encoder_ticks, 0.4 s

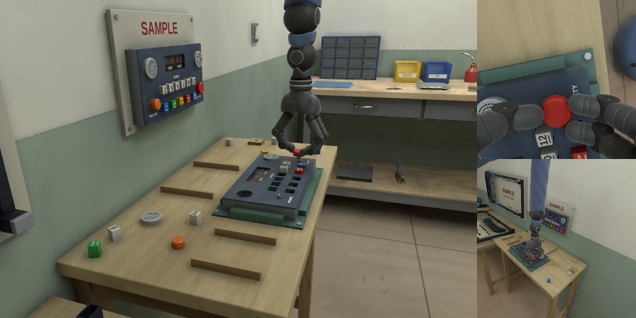R joints 2 126 -84 128 -7 -2 5, 121 -729 69, 1 2 -100, 1 100 2, 23, tips 0 -25 159, 15 21 161, -15 21 160. Torso joints 812. Base. Camera 1023 -329 404, -78 -53 -34, -55 83 -2
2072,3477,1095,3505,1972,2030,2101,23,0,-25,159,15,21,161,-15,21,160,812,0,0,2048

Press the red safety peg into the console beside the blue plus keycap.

2068,3466,1100,3506,1964,2009,2105,9,0,-11,153,15,8,154,-15,9,153,812,0,0,2048
